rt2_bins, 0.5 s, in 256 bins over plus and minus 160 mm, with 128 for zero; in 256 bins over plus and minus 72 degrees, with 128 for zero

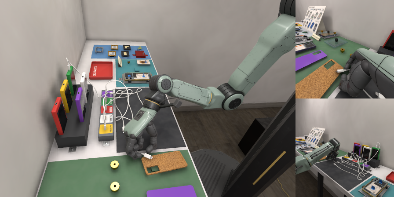R 297 533 4, -43 20 -88, 34 94 5, 8, tips 22 37 129, 24 76 131, 8 53 89, -13 48 80. Base. Camera 107 832 532, 44 -66 -61, -79 -61 9

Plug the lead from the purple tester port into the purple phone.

0 128 131 127 122 131 138 250 128 132 128 128 124 128 128 128 128 128 128 128 128 128 128
